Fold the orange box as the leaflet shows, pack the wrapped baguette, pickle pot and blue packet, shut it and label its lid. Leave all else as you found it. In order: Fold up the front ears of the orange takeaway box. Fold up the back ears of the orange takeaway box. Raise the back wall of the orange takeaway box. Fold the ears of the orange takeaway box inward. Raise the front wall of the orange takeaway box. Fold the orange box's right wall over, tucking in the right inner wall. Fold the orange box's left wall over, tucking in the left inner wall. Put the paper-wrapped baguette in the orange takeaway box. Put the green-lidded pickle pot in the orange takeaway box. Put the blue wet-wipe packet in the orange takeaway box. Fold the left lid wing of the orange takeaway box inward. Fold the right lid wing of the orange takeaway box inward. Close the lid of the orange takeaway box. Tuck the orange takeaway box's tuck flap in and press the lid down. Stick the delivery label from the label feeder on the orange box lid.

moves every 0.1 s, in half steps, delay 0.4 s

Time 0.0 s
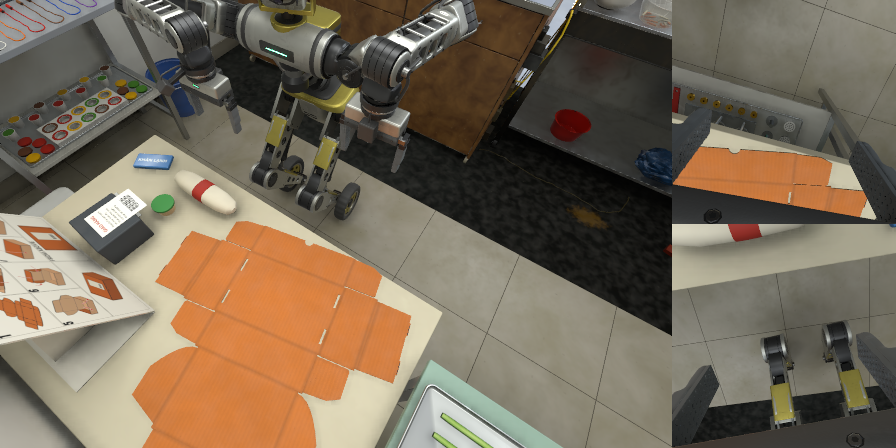C559 R431645411500600500414500551110e386602466 L522633372500600500586500450110e564590429

hold
B500500503
B500500511
B500500523
L502500501 B500500535
R502500499 B500500545
L502500501 B500500554
L502500501 B500500562
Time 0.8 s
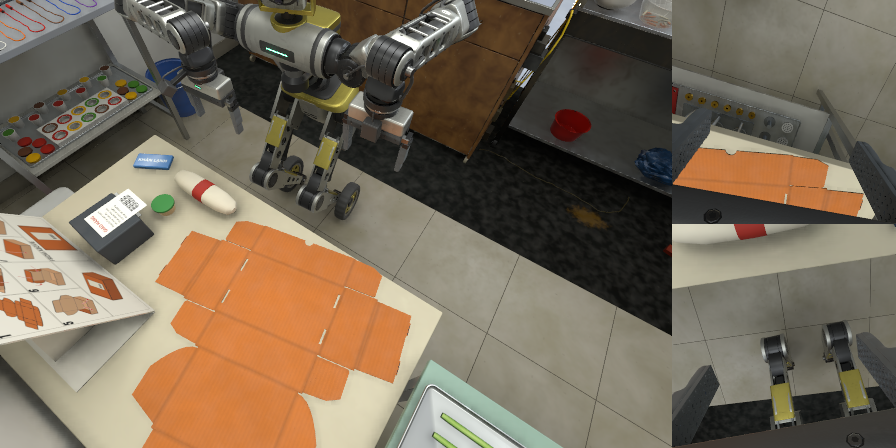C559 R433645410500600500413500549110e386602464 L524633373500600500587500452110e565590430

B500500570
B500500575
R502500501 B500500578
B500500579
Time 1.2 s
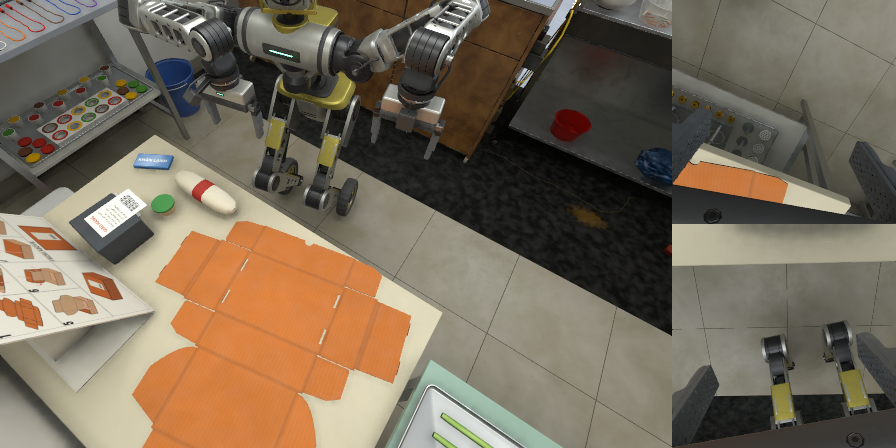C559 R447645405500600500407500536110e392602453 L542633381500600500593500464110e573591442

L502500501 B500500580
B500500578
B500500575
L498500499 B500500569
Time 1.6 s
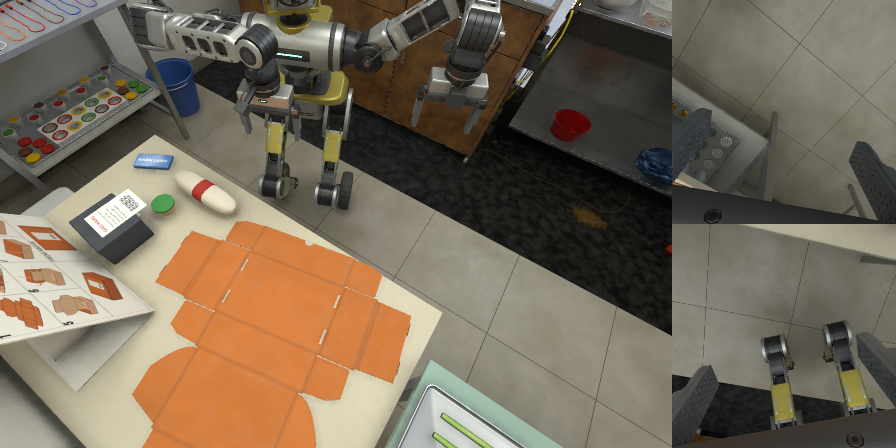C559 R469645400500600500401500515110e404602436 L567633398500600500599500486110e584591464

B500500563
B500500555
R498500499 B500500545
B500500534
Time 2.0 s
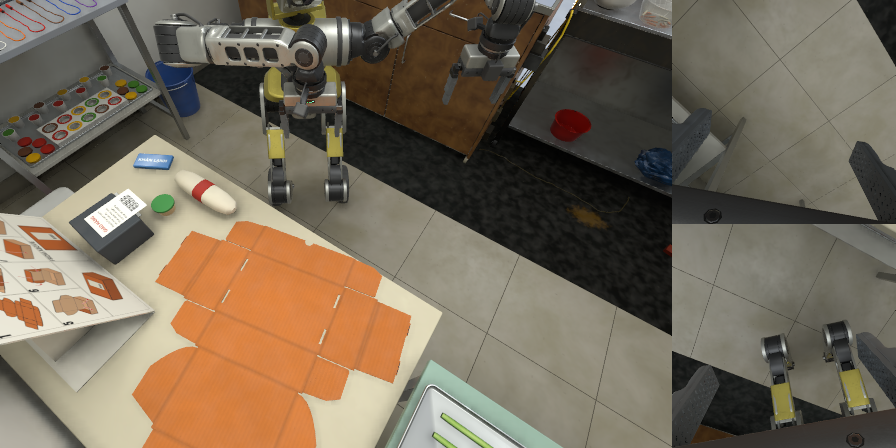C559 R492645401500600500400500492110e421602421 L589633422500600500600500509110e590591490

L499500498 B500500524
R498500499 B500500513
L499500498 B504500506
B512500509
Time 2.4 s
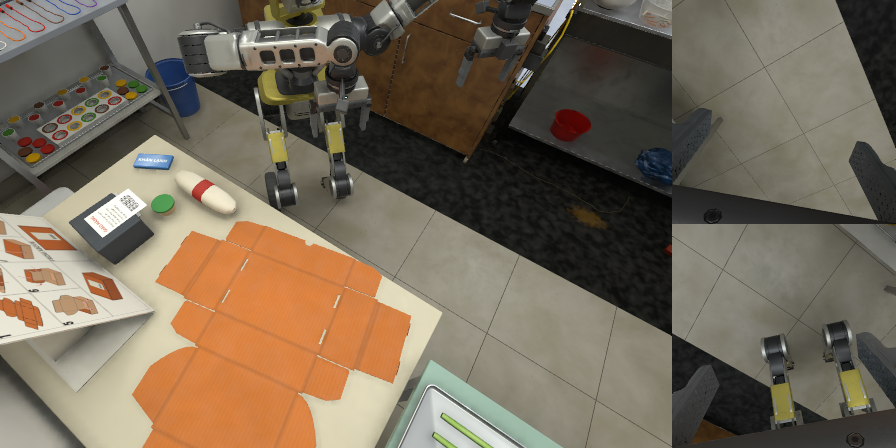C559 R507645405500600500403500477110e435602413 L599633440500600500597500524110e590591509

B524500518
B536501529
B547502537
L502502501 B556502544
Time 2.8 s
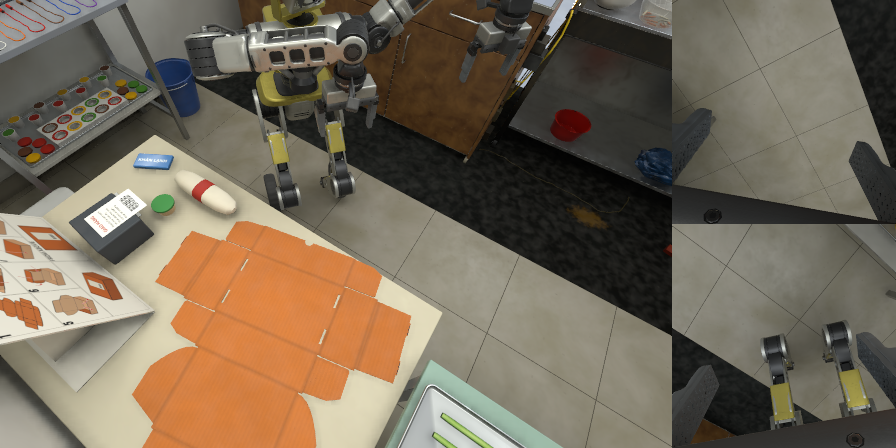C559 R511645405500600500404500473110e440602410 L601633443500600500596500528110e590591514

B562502549
B565503552
R502500501 B566504553
B565504552
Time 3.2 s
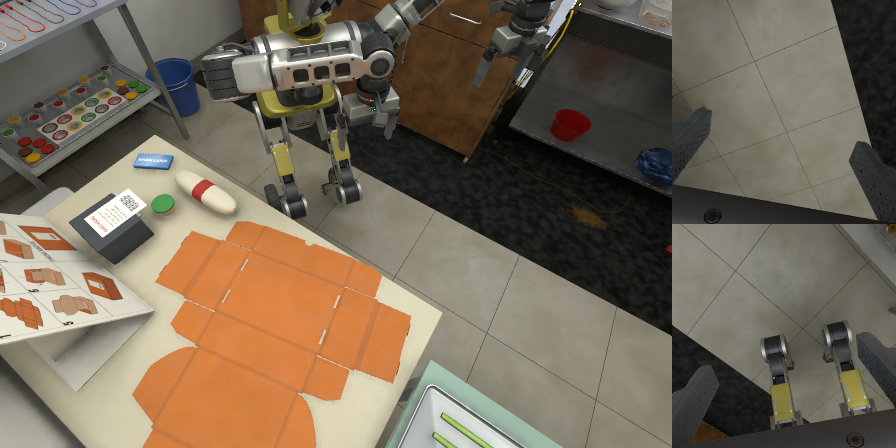C559 R525645393500600500407500464110e451602394 L611633439500600500593500536110e592591509

B562503550
B556502545
B548502539
B538501531
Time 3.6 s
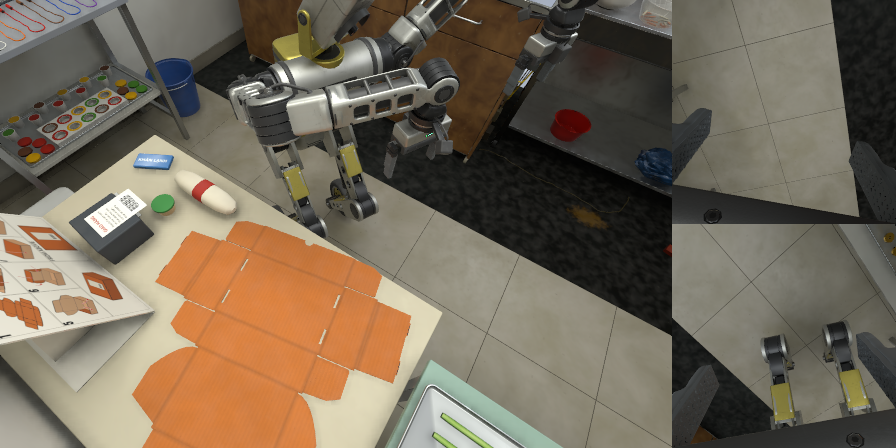C559 R550645375500600500413500450110e476602366 L629633434500600500586500550110e599591501

B527501522
L498498499 B515500512
R498498499 B506500501
B505500485
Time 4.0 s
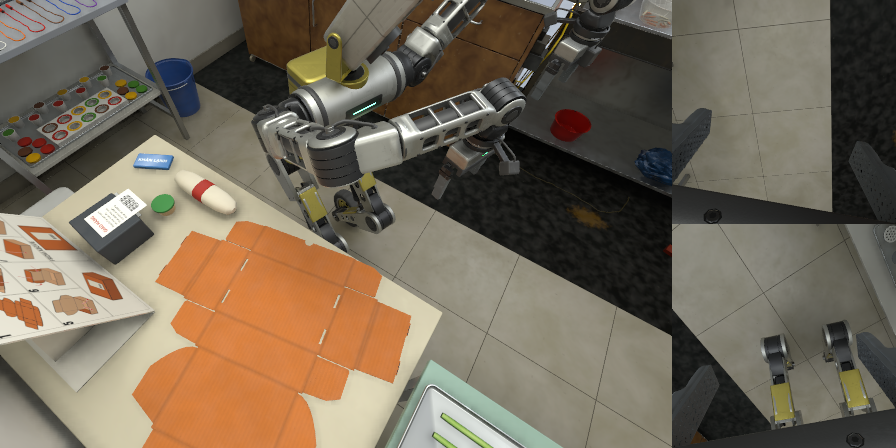C559 R573645364500600500420500440110e503602344 L644633433500600500579500561110e606591494

R498500499 B511500468
R499502498 L501500496 B519499452
R499502496 L502500494 B524498441
L499500496 B527498433
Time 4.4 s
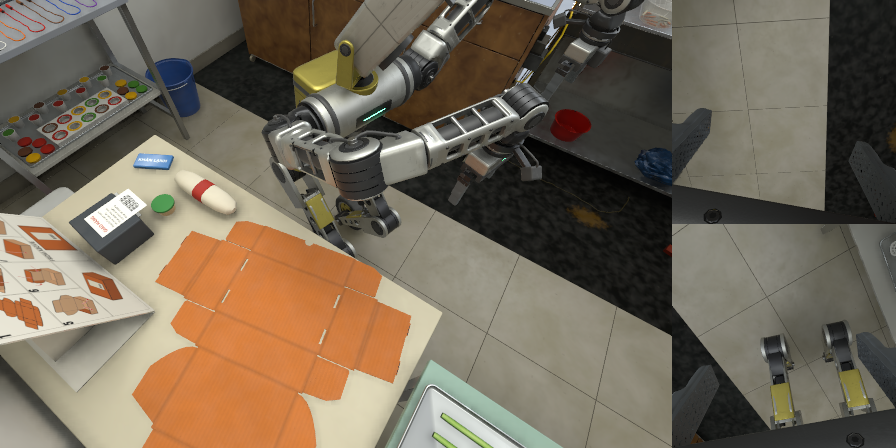C559 R579645361500600500422500438110e512602338 L647633431500600500578500563110e609591492

B527499432
B526499435
B522499444
B517499457
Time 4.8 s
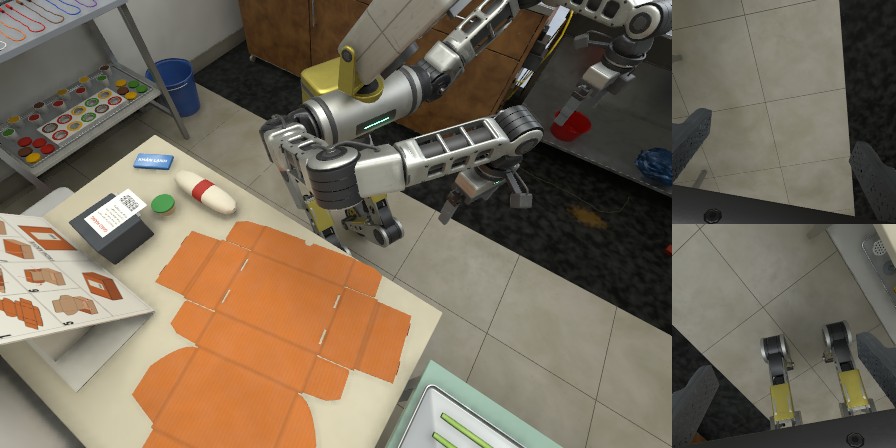C559 R571645345500600500413500450110e503602333 L650633404500600500586500551110e619590473

B510499474
B504500489
R501498502 L501500504 B500500491
B499500482
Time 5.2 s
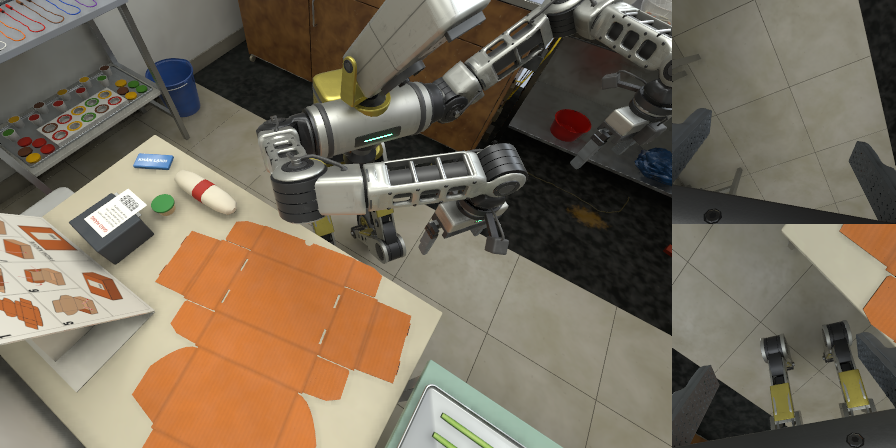C559 R559645326500600500406500466110e489602327 L647633370500600500594500534110e630590442

R500500500 L500500500 B500500468
B500500456
L499500498 B501500446
R498500499 B501500437
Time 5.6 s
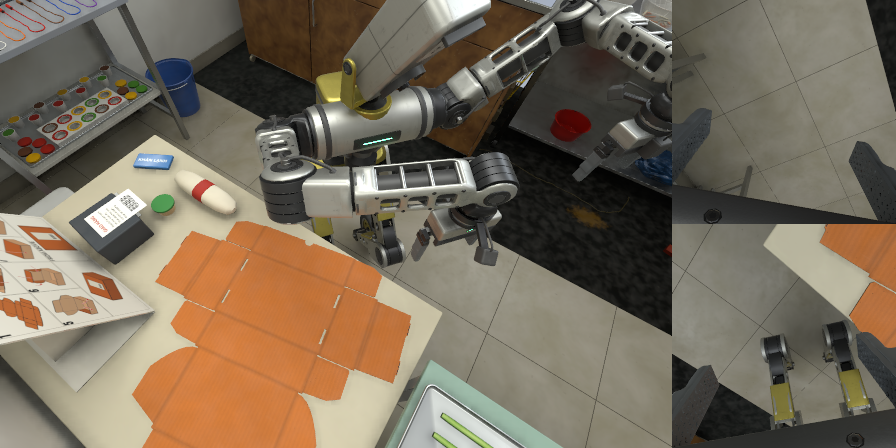C559 R556645323500600500404500471110e485602326 L646633363500600500595500530110e632590434

L499500498 B501500430
R498500499 B500500425
B500500422
B500500421
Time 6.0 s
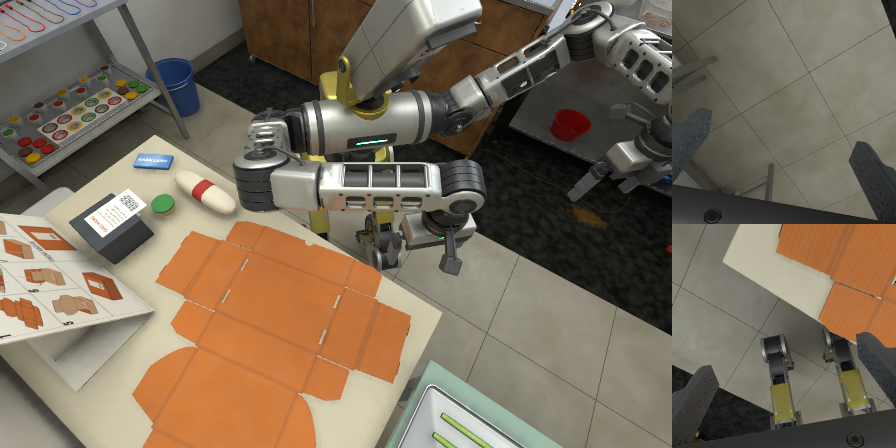C559 R543645319500600500401500484110e475602331 L637633346500600500599500516110e633590420

B500500423
B500500427
B500500432
B501500439
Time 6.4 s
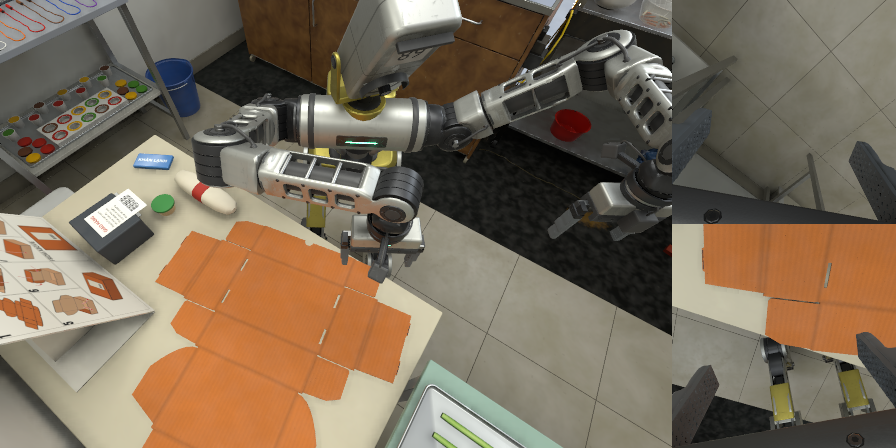C559 R520645317500600500400500507110e457602343 L618633322500600500600500494110e631590395

B501500448
B500500459
R502500501 L502500501 B500500471
B500500483
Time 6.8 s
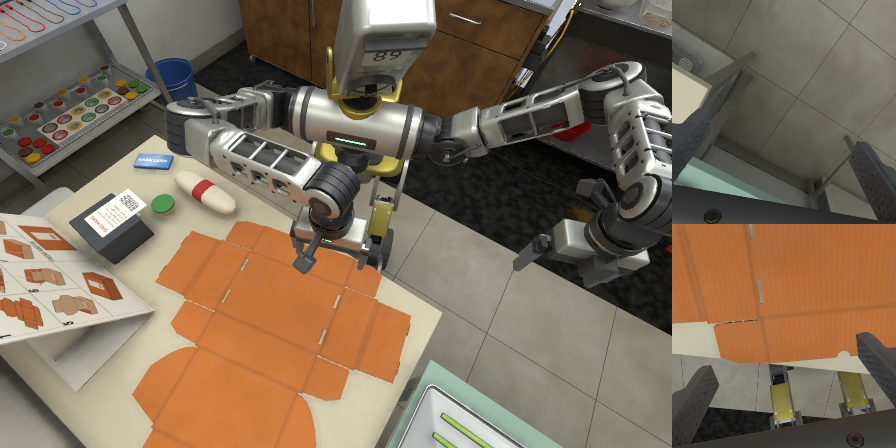C559 R498645319500600500404500528110e442602359 L595633303500600500596500473110e623590372

R502500499 L504500501
hold
hold
hold
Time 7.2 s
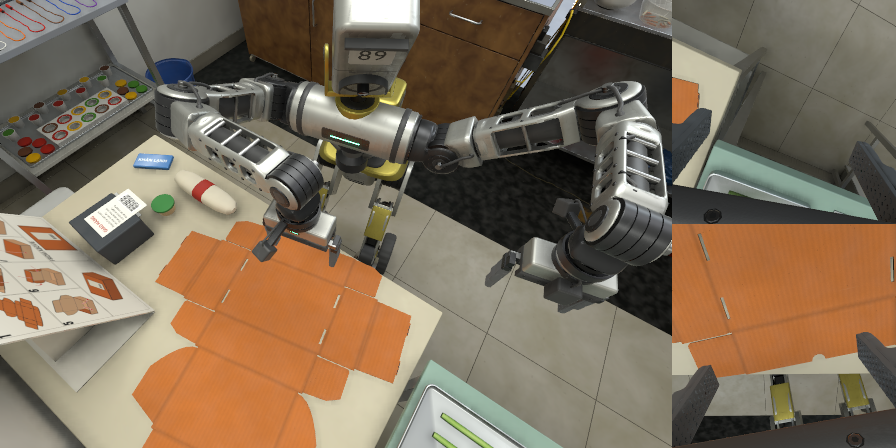C559 R487645322500600500408500538110e435602369 L582633295500600500593500462110e617590358

hold
hold
L501500498498500501500
L502502494493498502500
L501502490491496502500
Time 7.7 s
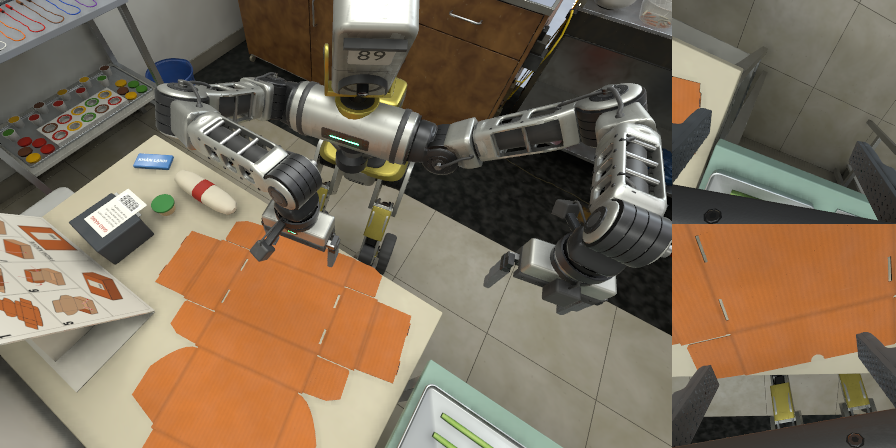C559 R487645322500600500408500539110e435602370 L582633295500600500593500462110e616591358

L502502488489496503500e503498511
L501502484484494504500e505496518
L501502482479494506500e510500522
L501502477477494508500e514504523
L501500475474492509500e516506524
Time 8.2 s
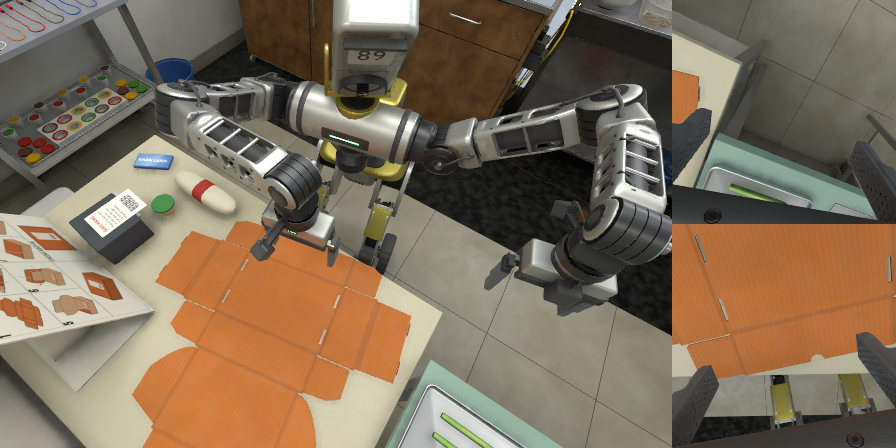C559 R487645322500600500408500539110e435602370 L582633294499600496593500463110e617591358

L500496473472492510500e517508526
L498494472469492512500e518510530
L497492470466494515500e517512532
L494488471465494519500e521514535
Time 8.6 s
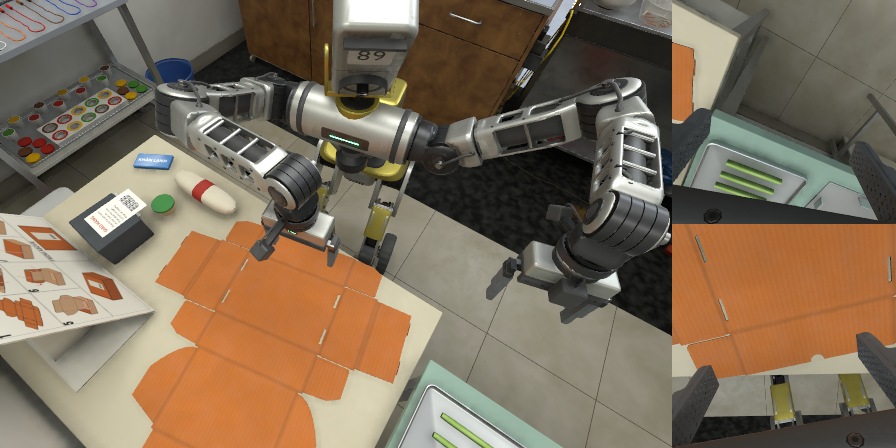C559 R487645322500600500408500539110e435602370 L583634290495598482595499467110e619591363

L490484472463496520500e523518536
L485480475460496521500e523520536
L482474478460500523500e523524536
L479466479457504525500e523526536
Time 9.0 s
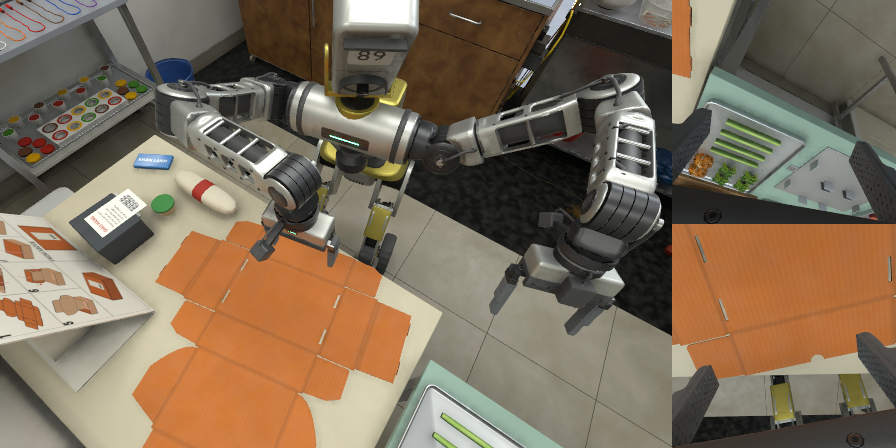C559 R487645322500600500408500539110e435602370 L582633284488591460596501473110e623593369

L479458481452510521500e523532534
L480448484445516515500e524536532
L484438485438522504500e523538528
L490428484427526486500e521538519
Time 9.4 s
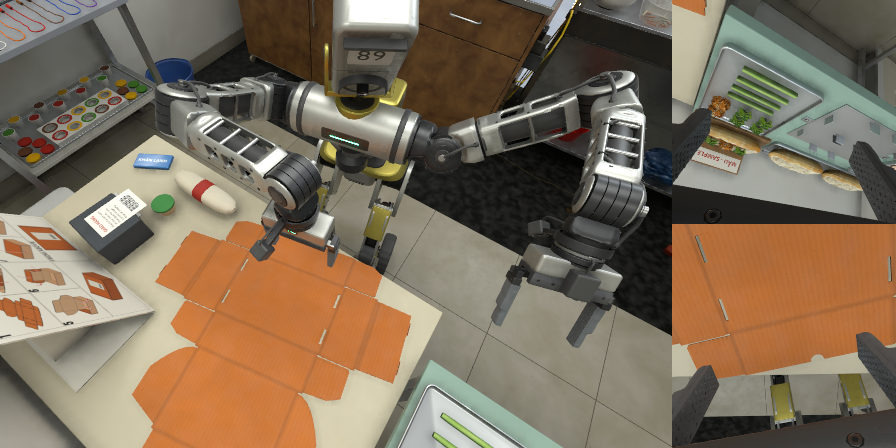C559 R487645322500600500408500539110e435602370 L579628279476573436596509474110e628597376

L496420484412528465500e520542510
L496414493400528451500e521550500
L485416502399526449500e524564482
L468424515399522453500e521570465
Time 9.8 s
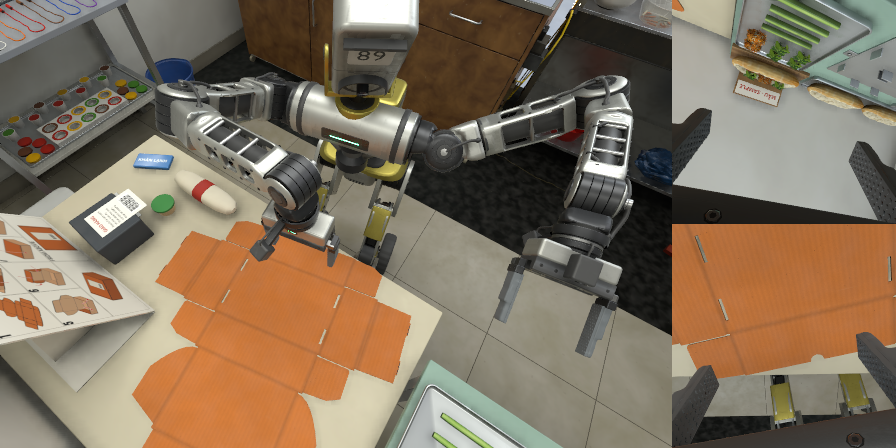C559 R487645322500600500408500539110e435602370 L576618275461540417592506460110e632605383

L452434527399520455500e516568455
L434444545397520454500e508564446
L421452560394518456500e502562438
L412464576392516457500e495554434
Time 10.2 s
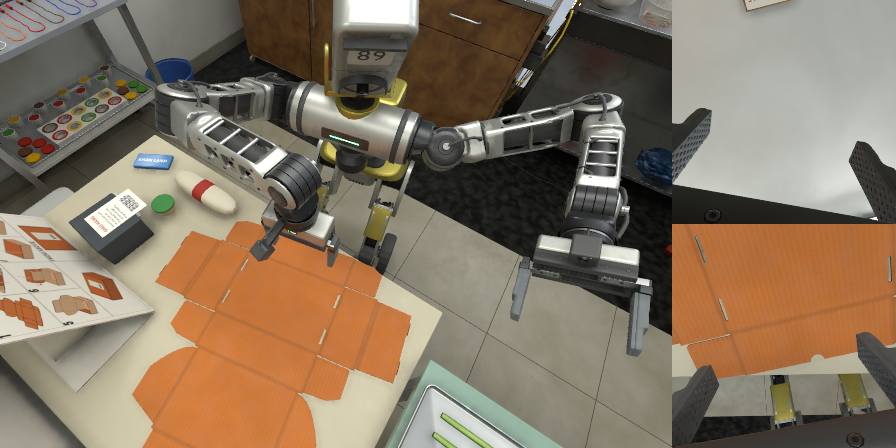C559 R487645322500600500408500539110e435602370 L574600273448495415575449458110e637616382

L404480590389516460500e488542429
L400500602388520462500e484532428
L403520609388522464500e478520429
L408538612386524468500
